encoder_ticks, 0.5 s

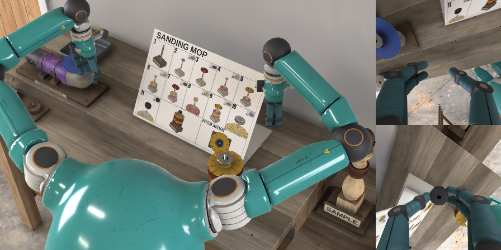R joints 113 86 -57 109 109 -107 -139, 456 -282 212, 0 -1 -100, -97 -23 0, 28, tips 0 -23 145, 12 23 146, -12 23 146. L joints 123 82 -70 98 -71 105 -83, 501 281 227, 0 0 -100, -64 -77 0, 42, tips 0 30 145, 12 -29 146, -12 -29 147. Torso joints 374. Base. Camera -793 -400 1468, 67 20 -72, 25 -97 -3
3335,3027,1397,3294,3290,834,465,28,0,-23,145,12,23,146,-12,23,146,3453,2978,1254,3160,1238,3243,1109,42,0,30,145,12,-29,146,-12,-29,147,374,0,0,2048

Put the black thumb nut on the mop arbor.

3372,3046,1441,3435,3389,830,376,14,0,-11,142,12,14,144,-12,14,144,3455,2978,1255,3159,1239,3245,1110,42,0,30,145,12,-29,146,-12,-29,147,373,0,0,2048
